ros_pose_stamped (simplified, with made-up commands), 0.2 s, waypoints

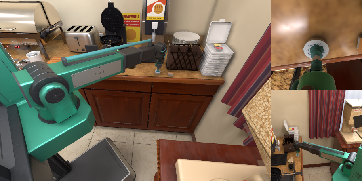R 743 63 882, 0 0 -100, 73 -68 0, 0. Camera 65 -479 1474, 47 56 -68, 77 -64 0
pose: {position: {x: 0.7428, y: 0.0633, z: 0.8824}, orientation: {x: 0.917, y: 0.398, z: 0.000, w: 0.002}}
gripper: {position: 0.0000}

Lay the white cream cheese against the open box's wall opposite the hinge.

pose: {position: {x: 0.7428, y: 0.0634, z: 0.8923}, orientation: {x: 0.917, y: 0.398, z: -0.002, w: -0.002}}
